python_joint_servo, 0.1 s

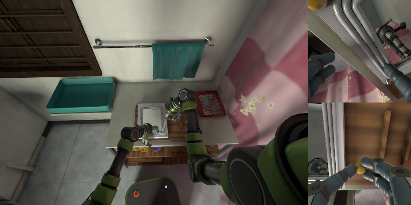R joints 7 6 103 38 -109 97, 494 -220 889, 0 -7 -100, -3 -100 7, 7, tips 0 -13 145, 12 11 146, -12 11 146. L joints -29 -6 101 34 -53 155, 408 -70 829, -8 -32 -95, 65 -73 19, 81, tips 0 50 145, 12 -48 146, -12 -48 147. Torso joints 667. Base. Head -11 54. Camera 102 -14 1663, 57 -12 -81, -20 -98 0
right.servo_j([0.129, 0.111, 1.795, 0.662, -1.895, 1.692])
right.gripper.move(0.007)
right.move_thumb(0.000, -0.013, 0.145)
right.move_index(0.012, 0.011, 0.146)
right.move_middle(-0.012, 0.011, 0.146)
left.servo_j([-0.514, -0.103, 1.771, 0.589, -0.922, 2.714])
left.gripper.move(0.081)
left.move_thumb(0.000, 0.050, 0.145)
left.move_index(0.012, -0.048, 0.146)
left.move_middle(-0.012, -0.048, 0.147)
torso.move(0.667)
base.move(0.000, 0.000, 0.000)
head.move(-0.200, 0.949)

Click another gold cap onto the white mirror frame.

right.servo_j([0.033, -0.030, 1.966, 0.665, -1.895, 1.747])
right.gripper.move(0.000)
right.move_thumb(0.000, 0.001, 0.139)
right.move_index(0.012, -0.001, 0.141)
right.move_middle(-0.012, -0.001, 0.141)
left.servo_j([-0.518, -0.089, 1.746, 0.567, -0.941, 2.731])
left.gripper.move(0.066)
left.move_thumb(0.000, 0.045, 0.146)
